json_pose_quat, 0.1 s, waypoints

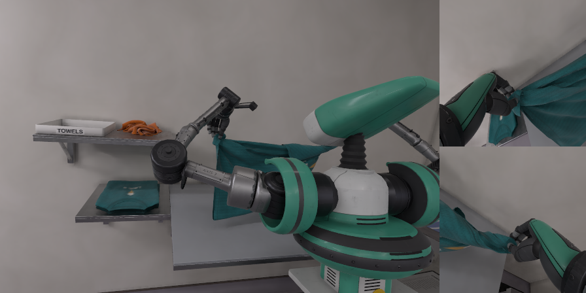R 493 -294 1211, 27 0 -96, 96 0 27, 0, tips 18 47 121, 22 61 125, 4 57 124, -13 54 122, -27 56 110. L 499 276 1208, 27 1 -96, -96 2 -27, 1, tips 16 -44 122, 18 -61 126, 4 -60 125, -12 -55 122, -28 -55 109. Base. Camera -476 514 1354, 95 -24 -19, -22 -97 9
{"right": {"position": [0.493, -0.294, 1.211], "rotation": [0.096, 0.702, 0.699, 0.095], "gripper": 0.000, "thumb": [0.018, 0.047, 0.121], "index": [0.022, 0.061, 0.125], "middle": [0.004, 0.057, 0.124], "ring": [-0.013, 0.054, 0.122], "little": [-0.027, 0.056, 0.110]}, "left": {"position": [0.499, 0.276, 1.208], "rotation": [0.100, -0.694, 0.707, -0.094], "gripper": 0.001, "thumb": [0.016, -0.044, 0.122], "index": [0.018, -0.061, 0.126], "middle": [0.004, -0.060, 0.125], "ring": [-0.012, -0.055, 0.122], "little": [-0.028, -0.055, 0.109]}, "base": [0.000, 0.000, 0.000]}

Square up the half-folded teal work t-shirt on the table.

{"right": {"position": [0.493, -0.294, 1.236], "rotation": [0.094, 0.703, 0.699, 0.092], "thumb": [0.019, 0.067, 0.109], "index": [0.021, 0.044, 0.119], "middle": [0.004, 0.050, 0.121]}, "left": {"position": [0.499, 0.276, 1.233], "rotation": [0.099, -0.695, 0.707, -0.089], "gripper": 0.000, "thumb": [0.020, -0.069, 0.109], "index": [0.019, -0.041, 0.118], "middle": [0.004, -0.052, 0.121], "ring": [-0.012, -0.054, 0.122], "little": [-0.028, -0.056, 0.109]}}
